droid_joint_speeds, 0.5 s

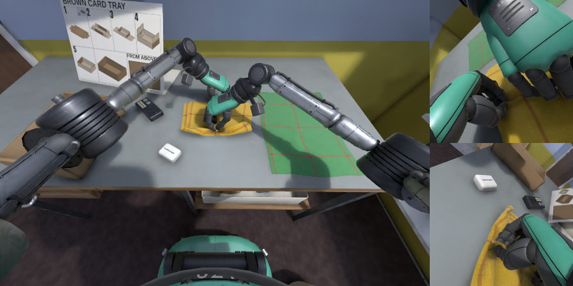R joints 67 29 -60 87 86 -69 -46, 523 -8 795, 0 4 -100, 1 100 4, 0, tips 16 46 120, 21 59 125, 4 58 124, -12 56 122, -27 58 110. L joints 82 5 -62 37 93 -73 -70, 636 -15 795, 0 -2 -100, 2 100 -2, 0, tips 16 -45 121, 21 -58 124, 4 -57 123, -13 -56 122, -27 -58 109. Torso joints 182. Base. Head 0 44. Camera 167 0 1218, 56 0 -83, 0 -100 0

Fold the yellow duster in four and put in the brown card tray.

[0.00, 0.00, 0.00, 0.00, 0.00, 0.00, 0.00, 1.00, 0.002, 0.006, -0.004, 0.000, -0.004, -0.002, 0.001, -0.003, -0.002, 0.000, -0.006, 0.000, 0.000, -0.006, 0.000, 0.00, 0.00, 0.00, 0.00, 0.00, 0.00, 0.00, 1.00, 0.001, -0.010, -0.007, 0.001, 0.007, -0.005, -0.001, 0.006, -0.003, 0.000, 0.004, 0.000, 0.000, 0.004, 0.000, 0.000, 0.000, 0.000, 0.000, 0.00, 0.00]
